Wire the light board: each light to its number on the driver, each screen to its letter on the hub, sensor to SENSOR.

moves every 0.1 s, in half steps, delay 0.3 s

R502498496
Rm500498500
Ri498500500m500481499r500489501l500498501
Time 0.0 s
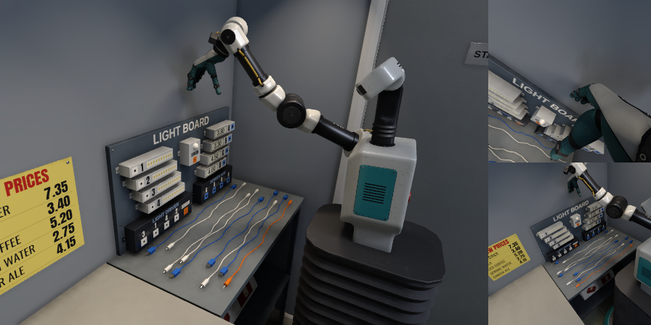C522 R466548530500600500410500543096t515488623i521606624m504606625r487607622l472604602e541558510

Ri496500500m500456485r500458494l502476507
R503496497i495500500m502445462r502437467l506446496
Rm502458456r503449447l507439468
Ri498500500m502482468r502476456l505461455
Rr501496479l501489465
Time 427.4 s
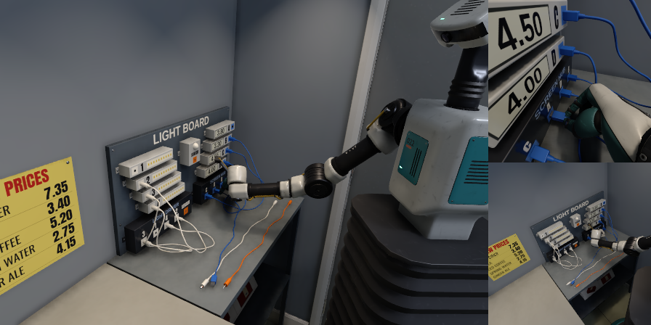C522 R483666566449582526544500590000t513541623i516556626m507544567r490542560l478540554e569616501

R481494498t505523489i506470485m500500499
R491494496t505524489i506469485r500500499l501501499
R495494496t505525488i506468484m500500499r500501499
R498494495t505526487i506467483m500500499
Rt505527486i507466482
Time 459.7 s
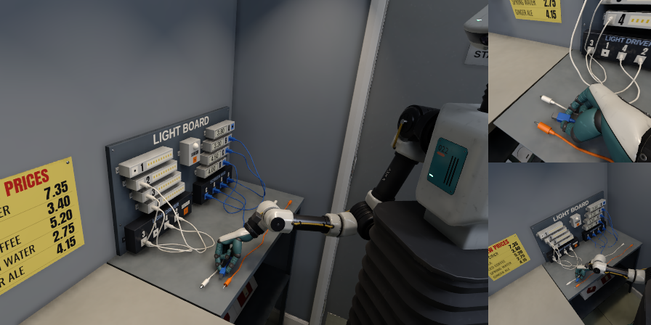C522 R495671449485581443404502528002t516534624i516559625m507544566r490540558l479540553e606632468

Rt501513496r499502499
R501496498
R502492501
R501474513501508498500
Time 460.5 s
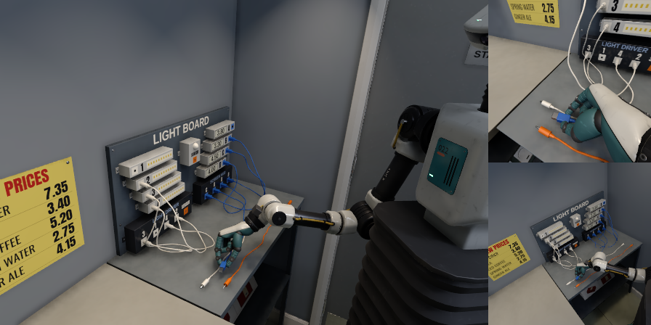C522 R494665450484581444405502531004t515533624i516559625m507545562r490542556l478542551e606632469

R513432598505542494500t502518494i503483493r500501500
R516440601506542492500t503521493i504480492
R517444604505542494500t503523491i504477490
R517448604507542494500t503526489i504475488
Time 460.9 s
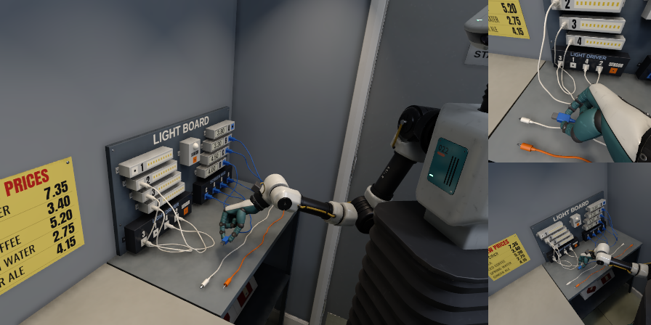C522 R496651466474583451415505553004t515534624i516559625m507545562r490542556l478542551e608632476

R520450603507542494500t504528487i502472486
R520450603507544494500
R521450604509546495500
R521452604509546495500
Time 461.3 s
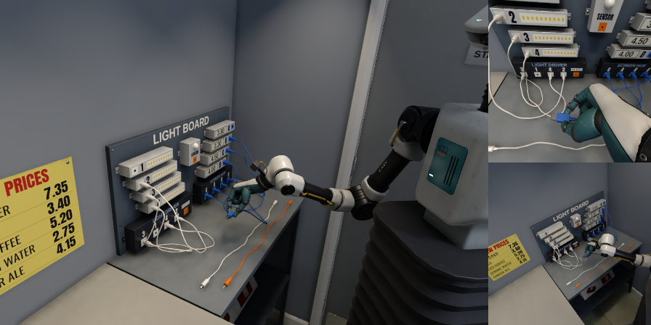C522 R499641487465586462434506575003t515535624i518559625m507545562r490543556l478542551e608628490

R523452605509546495500
R523452605511546496500
R524452603510546498500
R525452601510546498500
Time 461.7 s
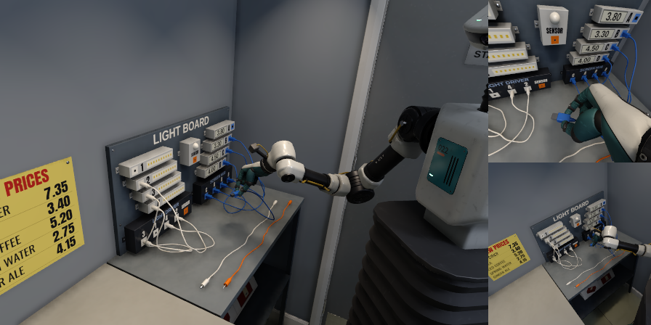C522 R503632509459589479460504592002t515535624i517559625m507545562r490543556l478542551e608621505

R524450603510548498500t506525490i504475488
R521452604509546500500t505517494i502482493r500500499
R517452604508544501500t504513496i502486495
R512452606508542501500t501512496i502488496
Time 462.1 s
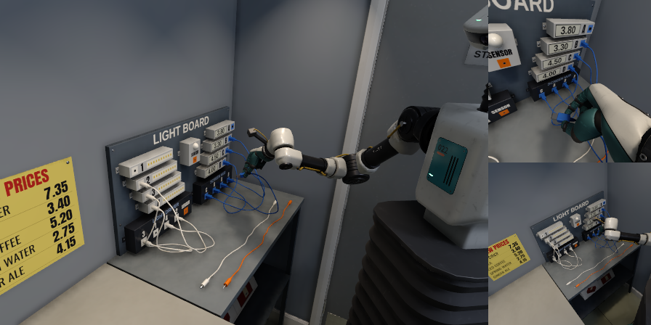C522 R508623530456590497491498600002t515535624i517559625m507545562r490543556l478542551e607610519

R505452605507538503500
R498454607506534507500
R492456606505530509500
R485458607503524512500t499514496i502486495
